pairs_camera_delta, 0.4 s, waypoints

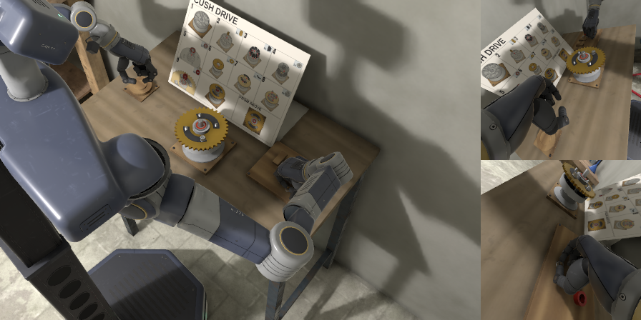R 133 80 1408, 0 56 83, -69 -60 40, 2, tips 18 34 106, 19 58 108, 7 43 69, -10 40 61, -21 40 55. L -284 -217 1444, 4 75 66, -99 9 -5, 6, tips 18 -31 106, 18 -62 108, 6 -43 74, -10 -40 66, -21 -39 60. Base. Camera 1226, 0 -56 -83

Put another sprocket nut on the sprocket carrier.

R: position x=-5 y=-20 z=-25 grip=-1 thumb thumb_x=+0 thumb_y=+5 thumb_z=-3 index index_x=+1 index_y=-6 index_z=-3 middle middle_x=+0 middle_y=+0 middle_z=-4 ring ring_x=+0 ring_y=+1 ring_z=-3 little little_x=+0 little_y=+1 little_z=-2 | L: position x=+0 y=+0 z=+0 rotation rx=-0.1 ry=+0.6 rz=+0.6 grip=+1 thumb thumb_x=+0 thumb_y=+0 thumb_z=+0 index index_x=+0 index_y=+0 index_z=+0 middle middle_x=+0 middle_y=+0 middle_z=+0 ring ring_x=+0 ring_y=+0 ring_z=-1 little little_x=+0 little_y=+0 little_z=+0 | base forward=+0 left=+0 turn_left=+0.0
